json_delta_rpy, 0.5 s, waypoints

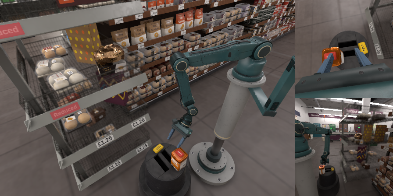R 341 214 566, 40 45 -80, 75 -66 0, 67. Camera 360 768 1363, 17 -75 -64, -98 -18 -6

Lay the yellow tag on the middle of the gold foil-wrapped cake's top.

{"arm": {"position": {"x": 78.1, "y": -52.6, "z": -46.8}, "rotation": {"roll": 4.5, "pitch": -3.7, "yaw": 2.1}}}
